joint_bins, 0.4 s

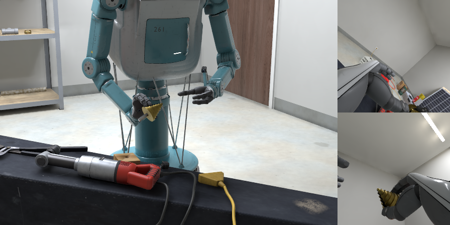R joints -2 9 -25 78 40 72 -5, 455 -210 649, 99 4 -10, 11 -46 88, 43, tips 16 16 125, 19 70 125, 3 79 125. L joints 22 17 -49 90 10 9 95, 479 -70 688, 9 -100 0, -100 -9 0, 78, tips 15 0 124, 21 -93 126, 4 -93 125. Torso joints 142. Camera 1962 -900 1101, -86 43 -27, 45 89 0

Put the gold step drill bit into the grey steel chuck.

138 134 129 128 100 126 94 75 127 128 127 128 128 128 128 128 128 128 128 128 128 128 128 128 208 128 128 128 128 128 128 128 128 128 128
